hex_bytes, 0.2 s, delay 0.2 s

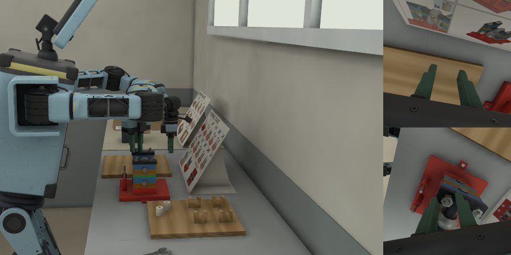R -209 486 1791, 1 100 -1, 69 0 73, 28. L -82 548 2024, 1 100 0, 14 0 -99, 35. Base. Camera 648, 1 22 98, 100 -3 0

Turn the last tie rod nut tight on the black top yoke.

8028027F780C7FC24DBE8800800800800800800AD6800800800
